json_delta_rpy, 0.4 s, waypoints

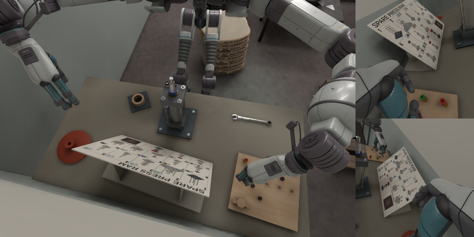R 718 -353 304, 0 0 -100, 80 60 0, 87, tips 21 4 153, 34 111 155, 10 111 155. L 848 291 76, 0 0 -100, -50 87 0, 9, tips 24 -38 133, 26 -79 135, 9 -54 93. Base. Camera 999 88 789, -42 -13 -90, -16 98 -6

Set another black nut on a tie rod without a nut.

{"right": {"position": {"x": 0.1, "y": 0.1, "z": -0.2}, "thumb": {"thumb_x": 0.0, "thumb_y": 0.3, "thumb_z": 0.0}, "index": {"index_x": -0.1, "index_y": 0.4, "index_z": -0.1}, "middle": {"middle_x": -0.1, "middle_y": 0.6, "middle_z": 0.0}}, "left": {"position": {"x": 34.3, "y": 22.5, "z": -38.2}, "rotation": {"roll": 0.0, "pitch": -0.5, "yaw": 1.8}, "thumb": {"thumb_x": 0.1, "thumb_y": -0.1, "thumb_z": -0.7}, "index": {"index_x": -0.8, "index_y": 0.2, "index_z": -0.1}, "middle": {"middle_x": 0.0, "middle_y": 0.0, "middle_z": 0.1}}}
